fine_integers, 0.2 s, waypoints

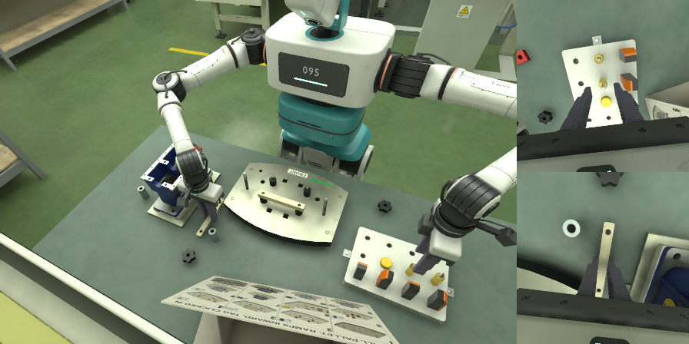R 501 -176 16, 0 0 -100, 11 -99 0, 17. L 393 414 108, 0 0 -100, 100 9 0, 45. Base. Camera 818 277 796, -53 -39 -75, -51 85 -8
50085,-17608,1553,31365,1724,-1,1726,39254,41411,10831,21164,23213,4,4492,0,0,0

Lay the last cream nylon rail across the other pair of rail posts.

50085,-17607,2053,31362,1721,0,0,39275,41385,10820,21165,23214,3,4492,-4,3,-2
